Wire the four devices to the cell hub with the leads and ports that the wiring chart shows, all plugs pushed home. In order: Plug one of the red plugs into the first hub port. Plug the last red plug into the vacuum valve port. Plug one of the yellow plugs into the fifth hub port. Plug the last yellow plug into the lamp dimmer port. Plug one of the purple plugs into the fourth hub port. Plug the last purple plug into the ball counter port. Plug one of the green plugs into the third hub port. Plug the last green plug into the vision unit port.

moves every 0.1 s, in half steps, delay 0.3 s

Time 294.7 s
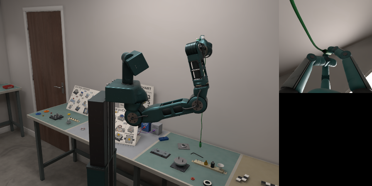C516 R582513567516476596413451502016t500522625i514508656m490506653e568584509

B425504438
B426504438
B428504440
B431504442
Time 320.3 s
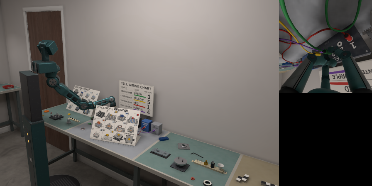C516 R468718760556577530520453586016t500522625i514508656m490506653e377670740

R503504503
R501500503
hold
hold
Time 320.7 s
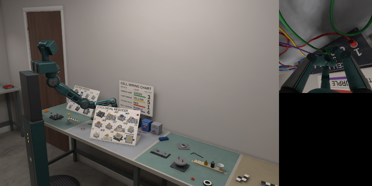C516 R470721761555578529519454587016t500522625i514508656m490506653e378668741

hold
R503502503500496500500
R505502504502494501500
R506500507502494501500
R507498509
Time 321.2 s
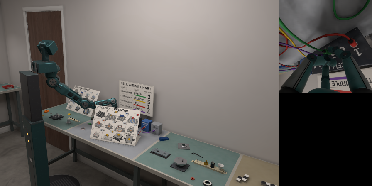C516 R470721761555578529519454587016t500522625i514508656m490506653e379668741

R506498511
R505500510
hold
R503500508
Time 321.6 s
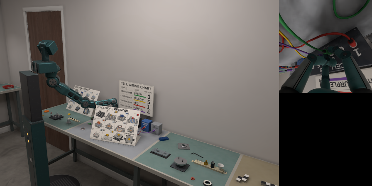C516 R471721762553578532516454587016t500522625i514508656m490506653e380666741

hold
hold
Ri505503500m492504500
Ri508504500m491505499
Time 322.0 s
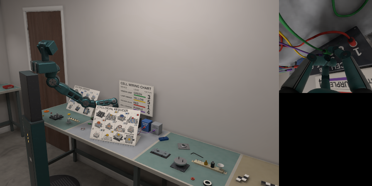C516 R471721763553578532517454587016t500522625i514508656m490506653e381665741

Ri510506500
Ri507504500m491505500
Ri501501499m498501501
Ri498499498
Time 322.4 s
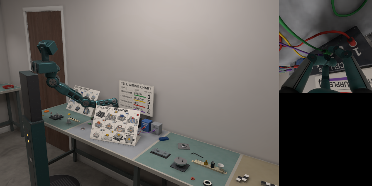C516 R472721764553578532516453587024t500522625i518510655m485509652e381665742

Rm503499500
Ri499499498
hold
hold
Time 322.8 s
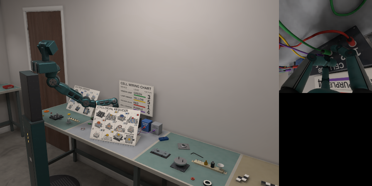C516 R472721764553578532516453587029t500522625i521512654m481511653e381665742

R495502496501504498500
R491504490503510497500
R487506484506514496500
R484508481508516495500
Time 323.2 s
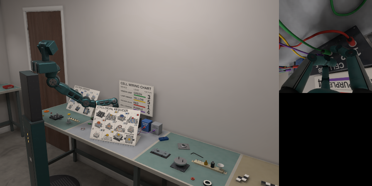C516 R472721764554578532516453587027t500522625i520512653m483510652e380666742

R485508483508514495500
R488506487506512496500
hold
R499502497501502498500
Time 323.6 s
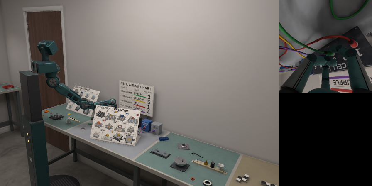C516 R469723760559575530523449583027t500522625i520512653m483510652e375672739

hold
R500500500
Ri492495500m508495500
Ri490494500
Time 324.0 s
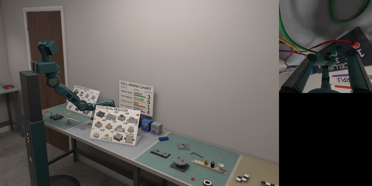C516 R468723759562573529526447581027t500522625i520512653m483510652e373673739

Ri490494500
hold
hold
Ri496498499m502499500
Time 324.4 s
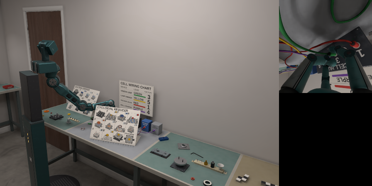C516 R468723759562573529526447581018t500522625i514508653m488507653e373673739

Ri494497498m504498499
Ri493496497m505497499
Ri492496496m506497498
Ri492495495m506496497
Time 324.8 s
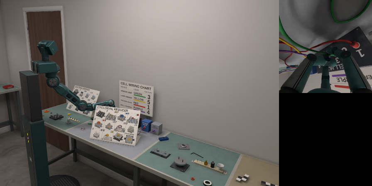C516 R468723759562573529526447581014t500522625i510506653m490506653e373673739

Ri491495494m507496495
hold
hold
R504500506
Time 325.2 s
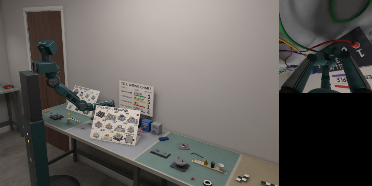C516 R468723759562573529526447581013t500522625i509505653m491505653e373673739

R508498512
R511496515i500500501m501500500
R512494518
R512494520
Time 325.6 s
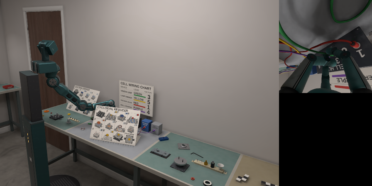C516 R469723760562573528526447581012t500522625i509505652m491505652e374672739

R510496519i498499500m503498500
R511494521i498499499m504498499
R508494518m505497499
R508492518
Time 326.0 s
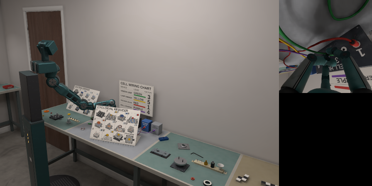C516 R470722761562574528526447581013t500522625i510506653m490506653e376671740

R508490518
hold
hold
R508494518
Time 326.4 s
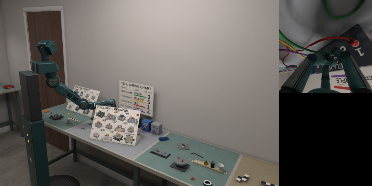C516 R470722761561574528527448581013t500522625i510506653m491505654e376670741

R509496516
R511498517
R512500518
hold
R511498517
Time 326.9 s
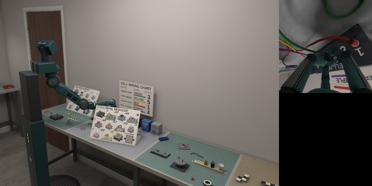C516 R470722761561574528527448581013t500522625i510506653m491505654e376670741

R506498513m500500498
R503500508i497498499m501500497
R500500500i496498498m500500497
R496500494i495497498m502499497
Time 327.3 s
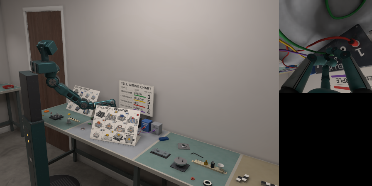C516 R470722761562574528526447581013t500522625i510506653m491505654e376670741

Ri495497497m504498497
R497500497i494496497m506496498
R498500495
hold
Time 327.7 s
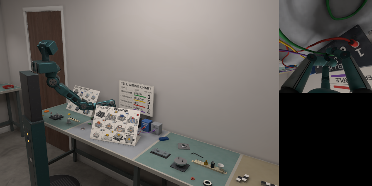C516 R469723761562573529525447581014t500522625i509505653m489506652e375672740

Ri510506500m491505499
Ri509505499
Ri509505499
R499500502i509505500m491505500
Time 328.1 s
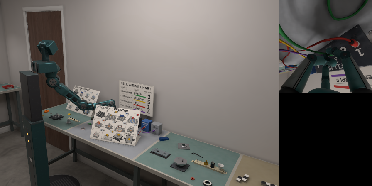C516 R469723760562573529525447581014t500522625i510506653m489506652e375672740

Ri504502501m496502501
Rm499501501
hold
hold
